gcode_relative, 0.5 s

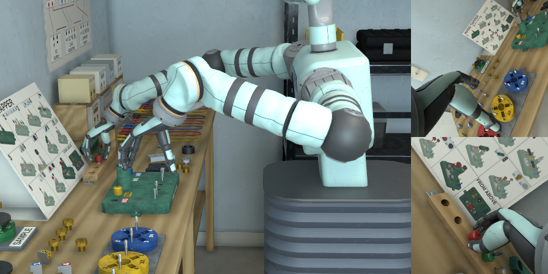R 672 -238 39, 0 0 -100, 98 18 0, 25, tips 13 21 105, 21 57 106, 6 60 105. L 402 449 225, 0 0 -100, -94 34 0, 81, tips 13 10 103, 18 -89 104, 3 -90 105. Base. Camera 193 1699 617, 8 -96 -26, -100 -8 -1

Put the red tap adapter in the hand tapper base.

T1 G91 G1 X0.0 Y0.0 Z0.0 A0.0 B0.0 C0.0 S1.9
T1 M100 (thumb) 0.1 0.7 0.0
T1 M100 (index) -0.2 -4.1 -0.9
T1 M100 (middle) 0.0 -9.2 -0.9
